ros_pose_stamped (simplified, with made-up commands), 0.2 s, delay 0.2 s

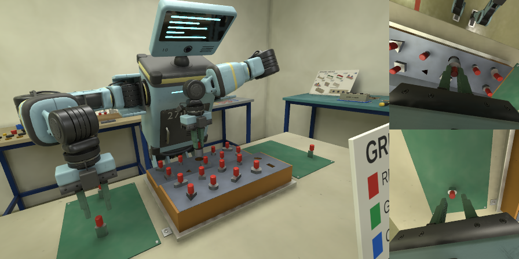R 505 -432 82, 0 1 -100, -9 100 1, 34. L 345 -68 105, 0 1 -100, -9 100 1, 15. Base. Camera 965 -391 378, -86 43 -29, 47 88 -7
right_pose: {position: {x: 0.5045, y: -0.4324, z: 0.0817}, orientation: {x: -0.043, y: 0.999, z: 0.006, w: 0.002}}
right_gripper: {position: 0.0344}
left_pose: {position: {x: 0.3449, y: -0.0684, z: 0.1049}, orientation: {x: -0.043, y: 0.999, z: 0.007, w: 0.002}}
left_gripper: {position: 0.0154}
base: {forward: 0.0000, left: 0.0000, turn_left: 0.000}

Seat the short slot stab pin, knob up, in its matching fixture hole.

right_pose: {position: {x: 0.5038, y: -0.4383, z: 0.0751}, orientation: {x: -0.048, y: 0.999, z: 0.006, w: 0.002}}
left_pose: {position: {x: 0.3442, y: -0.0692, z: 0.0986}, orientation: {x: -0.043, y: 0.999, z: 0.006, w: 0.002}}
left_gripper: {position: 0.0114}
base: {forward: 0.0000, left: 0.0001, turn_left: 0.000}
